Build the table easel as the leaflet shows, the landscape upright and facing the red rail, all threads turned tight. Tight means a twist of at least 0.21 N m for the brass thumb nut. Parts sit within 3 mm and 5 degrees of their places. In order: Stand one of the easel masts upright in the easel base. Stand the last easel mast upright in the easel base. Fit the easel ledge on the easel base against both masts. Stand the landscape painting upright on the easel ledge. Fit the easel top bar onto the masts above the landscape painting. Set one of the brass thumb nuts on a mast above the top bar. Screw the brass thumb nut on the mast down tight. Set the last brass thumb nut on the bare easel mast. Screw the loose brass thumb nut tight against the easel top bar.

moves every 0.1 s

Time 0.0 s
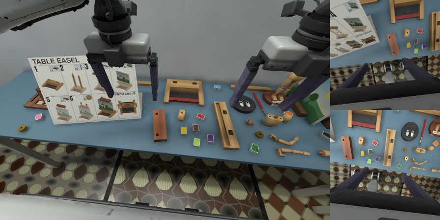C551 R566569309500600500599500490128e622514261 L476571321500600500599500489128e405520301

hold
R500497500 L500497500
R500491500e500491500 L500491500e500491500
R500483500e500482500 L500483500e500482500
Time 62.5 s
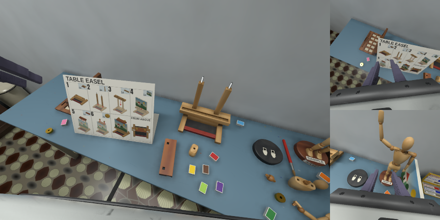C551 R656602289522564574597492478050e620531172 L397564331505588548598486516040e371562256

R524498489495500507500e503497505
R534496488492500510500
R538493492489500510500
R539492498486502508500
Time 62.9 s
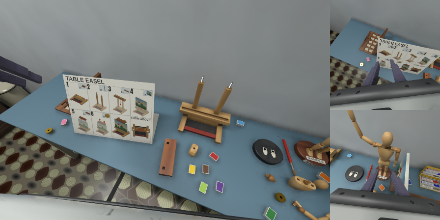C551 R671599285513576564598502478050e624531177 L397563331505588548598486516040e370561256

R540492501484504506500
R539492502483506504500
R536494503484507502500
R532498502485507501500
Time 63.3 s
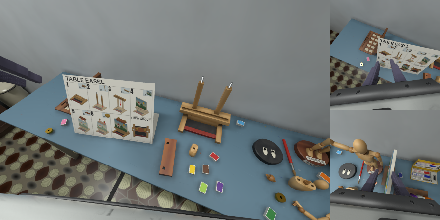C551 R686596285511588546596503471050e633530195 L397564331505588548598486516040e370561256

R526503501488506501500
R518508501492505500500
R511509500495503499500
R505509499
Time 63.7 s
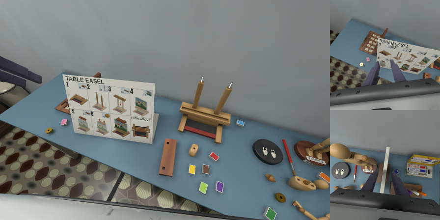C551 R695599286512594532593500464050e636532208 L397564331505588547598486516040e370561256

R502506500
R501503500
hold
hold
R500501500
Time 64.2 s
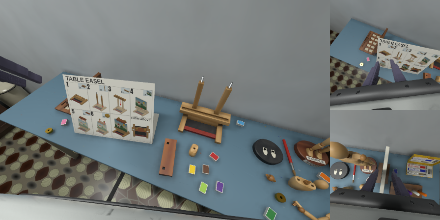C551 R695600286513594532593500464050e636533208 L397564331505588548598486516040e370561256

R499505500
R499511500
R500517501
R499520501
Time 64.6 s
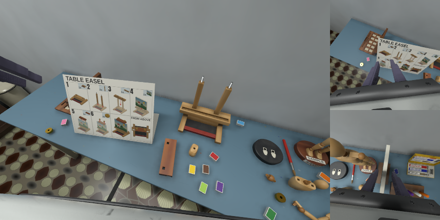C551 R695605286513594532593500464050e636533209 L397564331505588548598486516040e371561256

R500520500
R500518500
R500514500
R499509501
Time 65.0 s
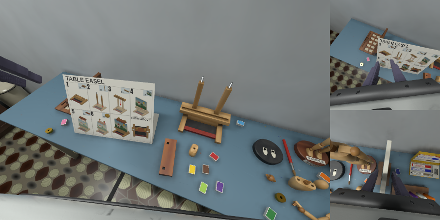C551 R695613286513594532593500464050e636533210 L397564331505588548598486516040e370561256

R500504500
hold
hold
R500500500500501500460
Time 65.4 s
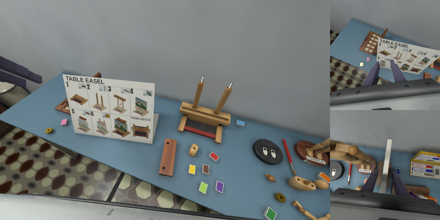C551 R695614286513594532593500464050e636534210 L397564331505588548598486516040e370561256

R500500500500501500460
R500500500500500500460
hold
R500500500500500500460
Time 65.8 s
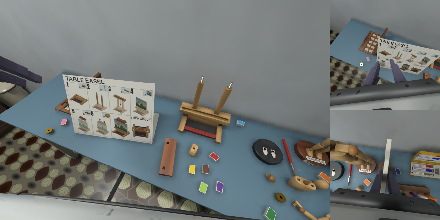C551 R695614286513594532593500464016e636534210 L397564331505588548598486516040e370561256

R499500500500500500480
R500499500
R500495500
R500489500
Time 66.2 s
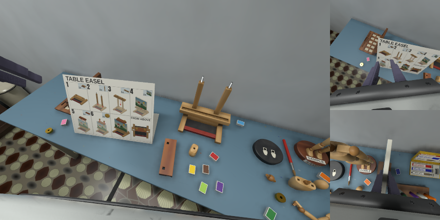C551 R694612286513594532593500464016e636533210 L397564331505588547598486516040e370561256

R500481500
R500476500
R500479500
R500486500500500500500
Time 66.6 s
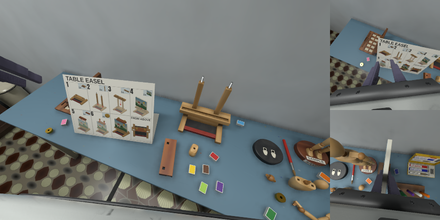C551 R694604286513594532593500464016e636532208 L397564331505588548598486516040e370561256

R500493500
hold
hold
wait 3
R500500501
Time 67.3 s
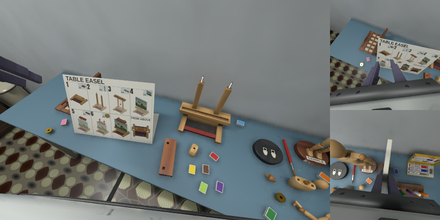C551 R694603286513594532593500464016e636532208 L397564331505588548598486516040e370561256

hold
hold
hold
R499494497
R497486494
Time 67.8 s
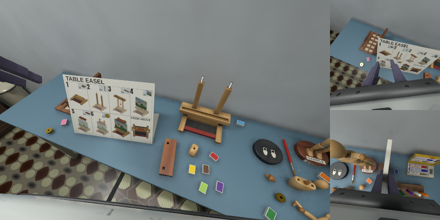C551 R694602286513594532593499464016e636532208 L397564331505588547598486516040e370561256

R495476489
R494468485
R491460481e496498480
R490455479
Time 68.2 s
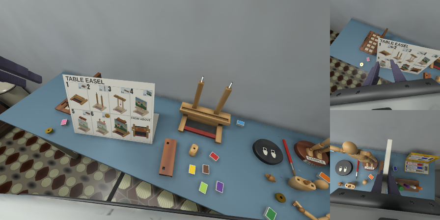C551 R691588279513594532593499464016e634531200 L397564331505588547598486516040e370561256

R490453478
R490453478
R490452478
R490453479
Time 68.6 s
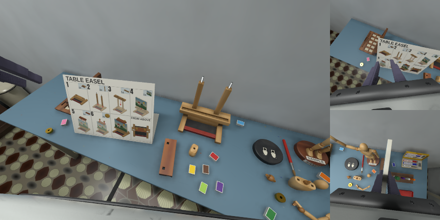C551 R687570271513594532593499464016e632529194 L397564331505588548598486516040e370562256

R490454479
R488457481500498500500
R484466487499496500500
R478477494498493500500e498491497
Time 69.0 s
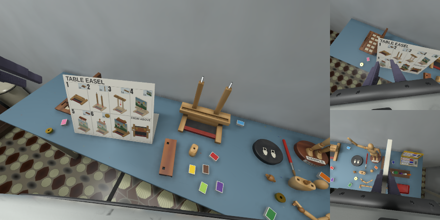C551 R681549261513594532594499466016e632528193 L397564331505588548598486516040e370562256

R472491503497489500500e494486490
R467502509497485500500e494485490
R463509513497483501500e494487491
R461512516498482501500e496492494
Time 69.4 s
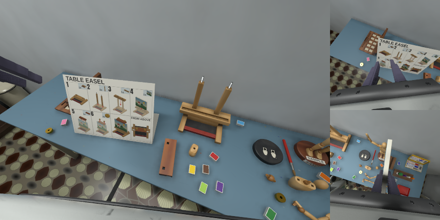C551 R667548264506595529599497487016e629521189 L397564331505588548598486516040e370561256

R460514516498482501500
R460514516498482501500
R461514517498481501500
R461514517498481501500
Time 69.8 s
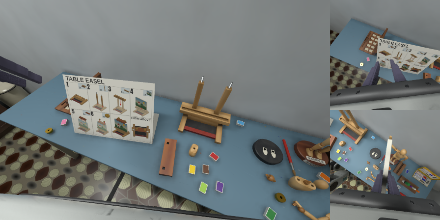C551 R651554271499596527599498511016e630522189 L397564331505588547598486516040e370561256

R461513516499482501500
R460513516499482501500
R461513516499482501500
R460514516500482502500
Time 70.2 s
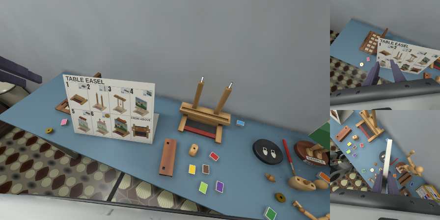C551 R632561279490597523591499542016e632524195 L397564331505588548598486516040e370561256

R460514516500482502500
R461513516501482502500
R461513516501481502500
R461513516501482502500
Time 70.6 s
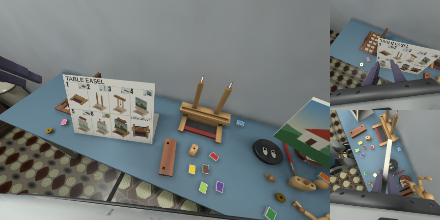C551 R614567286481596519575501566016e635527203 L397564331505588548598486516040e370561256

R461513516502482502500
R461513517502482502500
R462512520502485502500
R463512524502488502500
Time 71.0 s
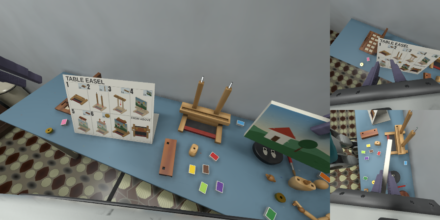C551 R597573295474595516555501583016e637533216 L397564331505588548598486516040e370561256

R464512529501490502500
R465511533501493501500e495517548
R465510537501496501500e490512550
R465509539501497501500
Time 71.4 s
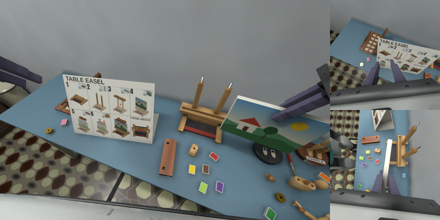C551 R581578309471595513545501589016e634540238 L397564331505588548598486516040e370561256

R466510539501497501500
R466510539502497501500
R466510539502497500500
R466510539501497500500
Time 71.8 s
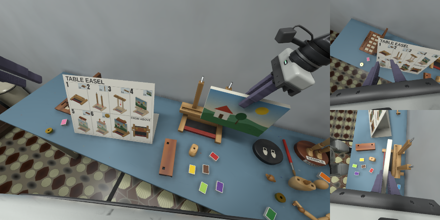C551 R565583327469594513540500592016e625546259 L397564331505588548598486516040e370561256

R468511539501497501500
R471511538502498501500
R478512534502498501500
R485513529
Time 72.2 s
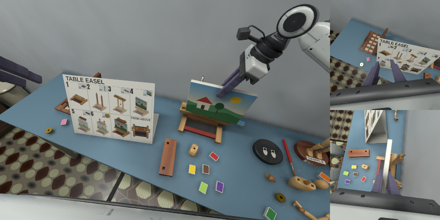C551 R553588343468594512536500593016e613548274 L397564331505588548598486516040e370561256

R493513522
R500512516501500500500
R503509510
R503506506
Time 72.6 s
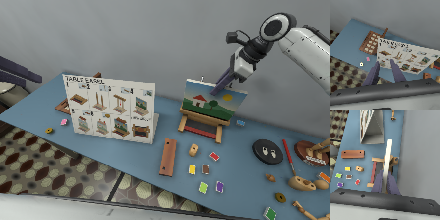C551 R551594351468594513535499594016e608550278 L397564331505588548598486516040e370561256

R502503503
hold
hold
R500500499
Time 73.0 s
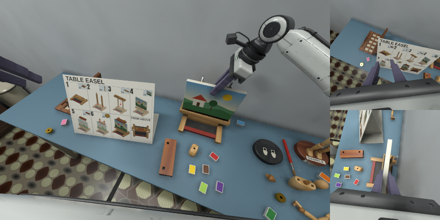C551 R552594352468594513535499594016e607550279 L397564331505588547598486516040e370561256

R499502499499500500500
R499504500
R499507500
R500508500
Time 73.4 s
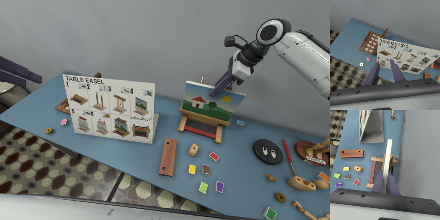C551 R551597352468594512535500594016e607551279 L397564331505588547598486516040e370561256

R500508500
R500506500
R500504500
hold
